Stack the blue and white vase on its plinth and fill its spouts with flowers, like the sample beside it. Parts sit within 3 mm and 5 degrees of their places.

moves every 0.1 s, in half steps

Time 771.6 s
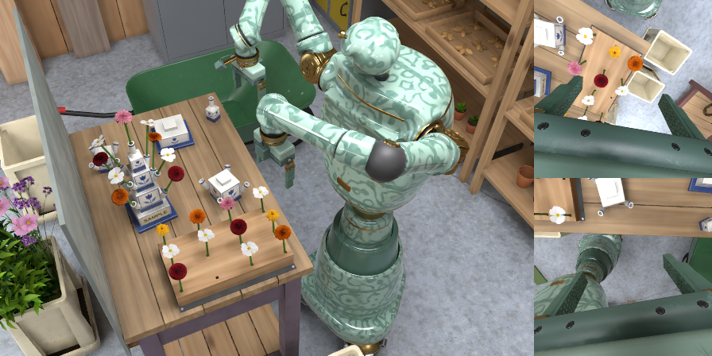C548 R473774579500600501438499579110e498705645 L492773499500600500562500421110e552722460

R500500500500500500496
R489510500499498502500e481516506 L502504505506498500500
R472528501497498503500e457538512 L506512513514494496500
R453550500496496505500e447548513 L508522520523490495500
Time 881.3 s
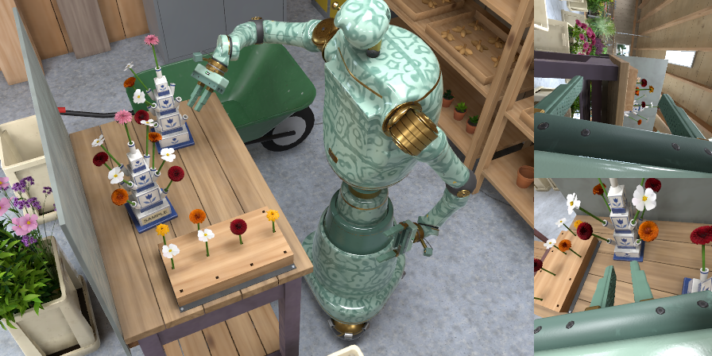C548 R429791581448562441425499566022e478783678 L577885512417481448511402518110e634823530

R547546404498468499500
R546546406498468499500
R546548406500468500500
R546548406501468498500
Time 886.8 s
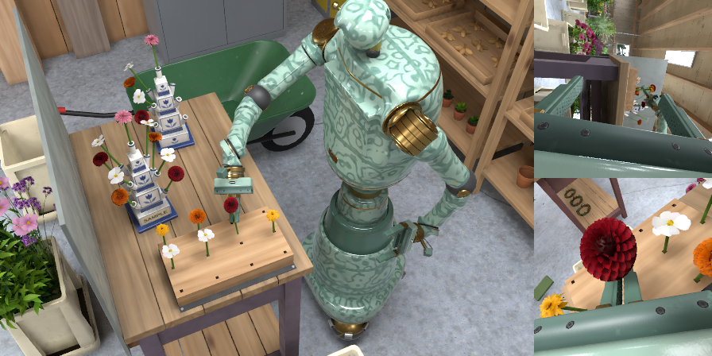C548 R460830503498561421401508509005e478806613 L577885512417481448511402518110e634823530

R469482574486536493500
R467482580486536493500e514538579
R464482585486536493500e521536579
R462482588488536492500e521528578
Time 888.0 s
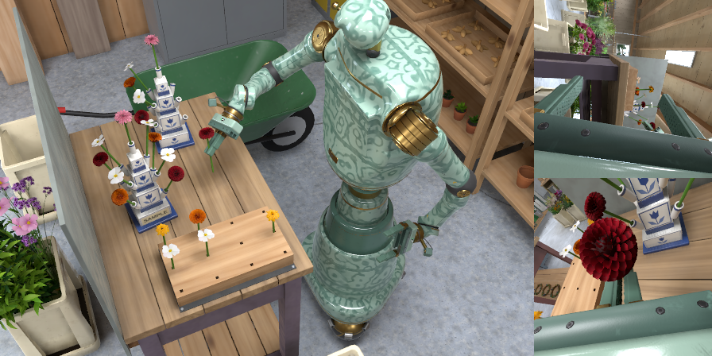C548 R438818560445549432437529572005e491817661 L577885512417481448511402518110e634823530

R462486612496538492500
R462486614497538490500
R462486612497538490500
R462488614497538490500
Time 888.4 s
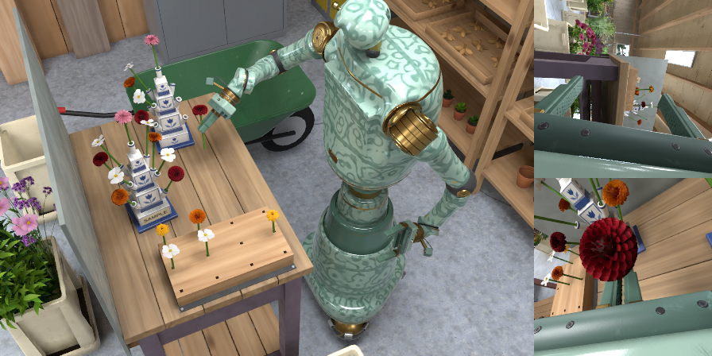C548 R429814587430551449463536586005e496814674 L577885512417481448511402518110e634823530

R464490614499538491500
R464490614499538491500
R465492615497538490500
R465492617497540490500
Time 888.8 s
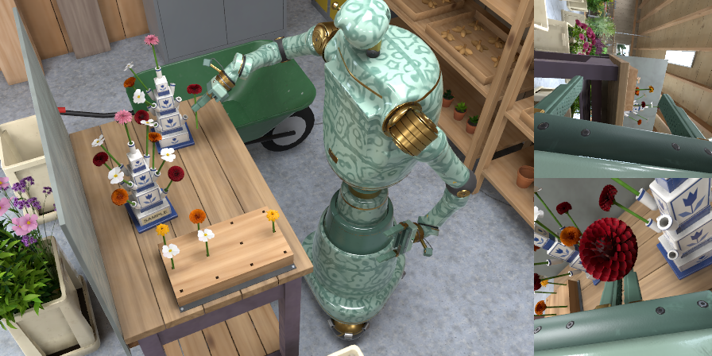C548 R422812611422554468489539591005e501808684 L577885512417481448511402518110e634823530

R465494617497540490500
R465496615495540490500
R466498613495538490500
R467498611494538492500
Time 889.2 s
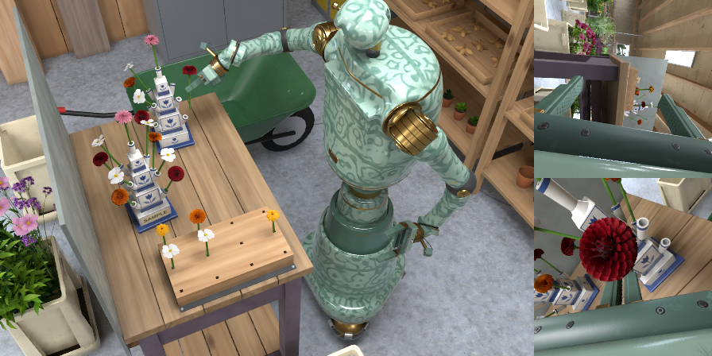C548 R415810634420558488517542589005e505802692 L577885512417481448511402518110e634823530

R469500606494538492500
R470502597494540492500
R474506586494538494500e496494501
R478508567494536494500
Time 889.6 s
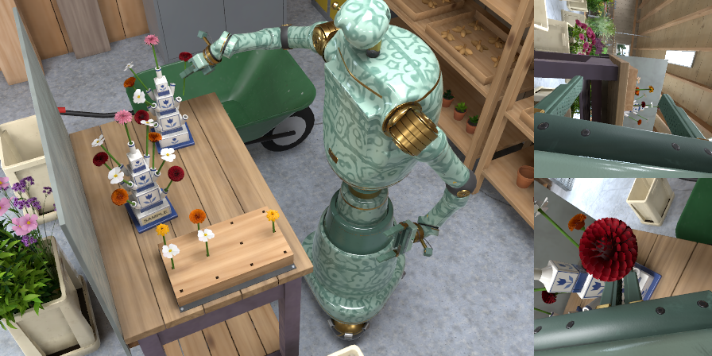C548 R410811652421562505540545580005e506800693 L577885512417481448511402518110e634823530

R485510548493532495500
R486516521495520496500
R488522504499510497500
R492516497500504500500
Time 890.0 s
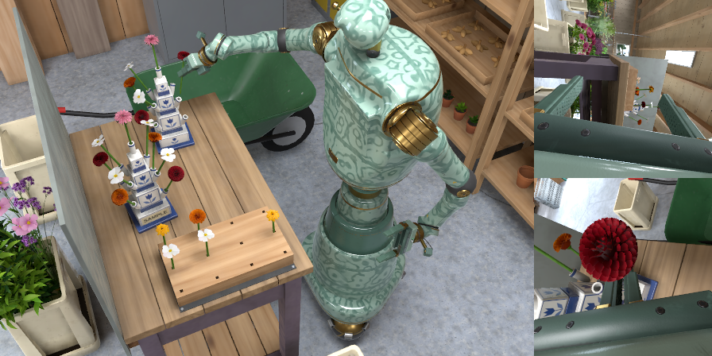C548 R407814658425564515553546571005e503802691 L577885512417481448511402518110e634823530

hold
hold
hold
R493508495502500501500
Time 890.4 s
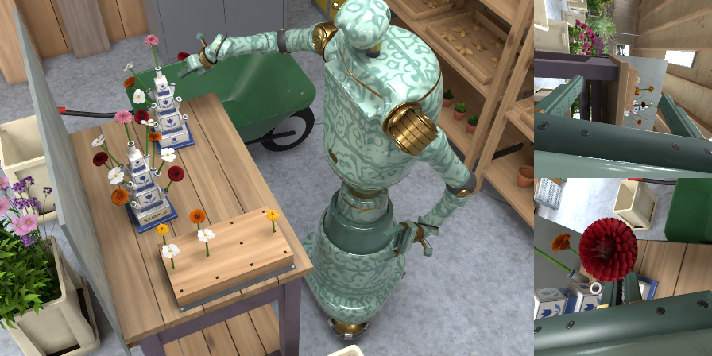C548 R407815658424564515553546571005e503803690 L577885512417481448511402518110e634823530

R488516492502502501500
R488518492502502501500
R493516491
R496522488
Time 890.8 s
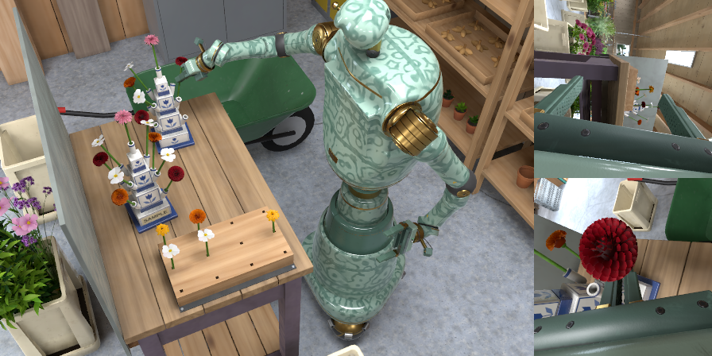C548 R404819656424563517554545571005e502805688 L577885512417481448511402518110e634823530

R495530485
R495532485
R494526487
R496514492
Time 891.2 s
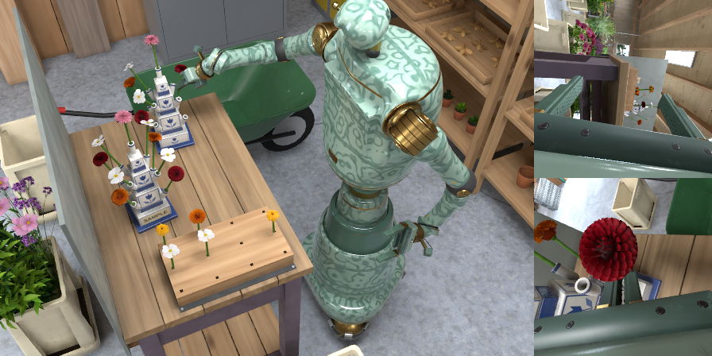C548 R403825653424563517554545571005e502808685 L577885512417481448511402518110e634823530

hold
hold
hold
R502500501500500500517
hold
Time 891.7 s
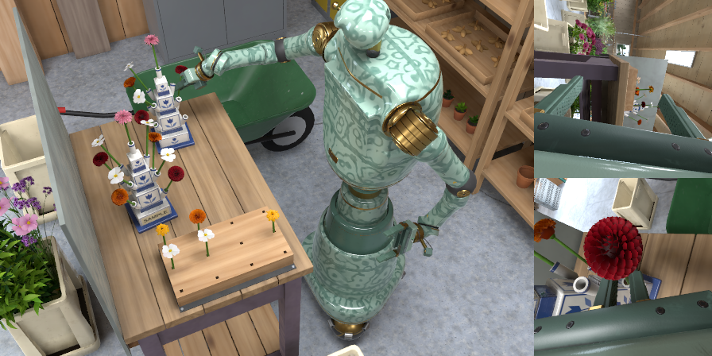C548 R403825653424563517554545571022e502808684 L577885512417481448511402518110e634823530

hold
hold
R510490497
R525476494
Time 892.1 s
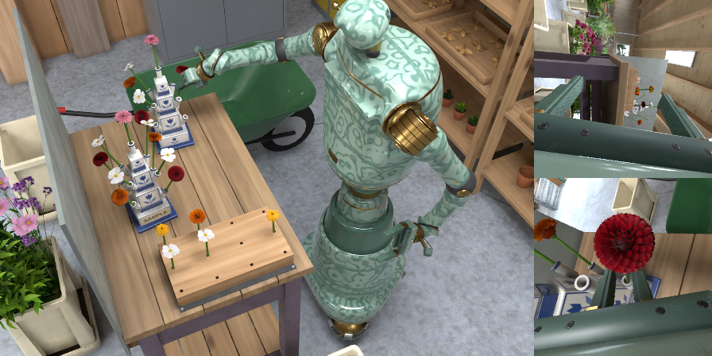C548 R404825653424563517554545571022e502808685 L577885512417481448511402518110e634823530

R542464489502500501500
R550458486504502501500
R546460472507504505500e498506493
R540468448512508508500e483524464
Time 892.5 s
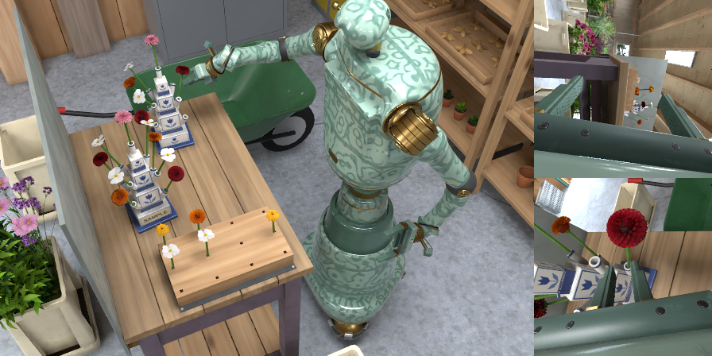C548 R414816648423560520554544572022e504809686 L577885512417481448511402518110e634823530

R532474427514508509500
R528476410514508509500
R526478403513508507500
R527480399509506503500e469546379
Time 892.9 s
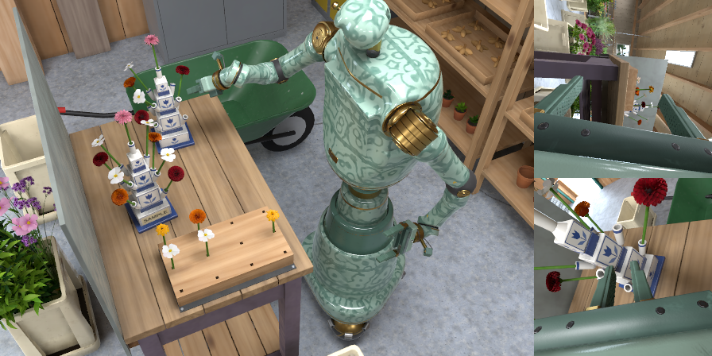C548 R420811629421554530556541572022e497819667 L577885512417481448511402518110e634823530

R527484401506504500500e479534380
R524486402504504499500e486528378
R523488413503504499500e495520390
R519492428501502498500e502514410
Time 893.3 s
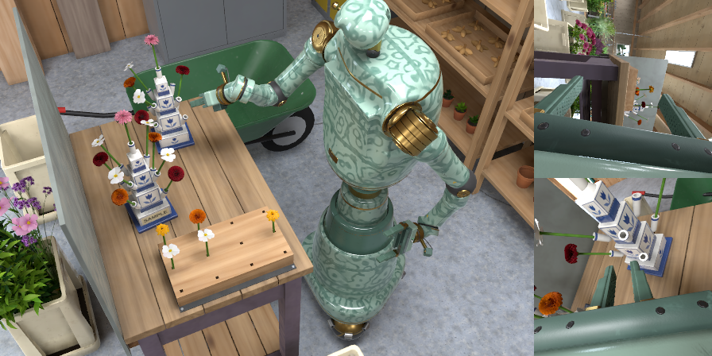C548 R425808609422553534558539572022e494825642 L577885512417481448511402518110e634823530

R514496454499500497500e507508439
R507498481
hold
hold
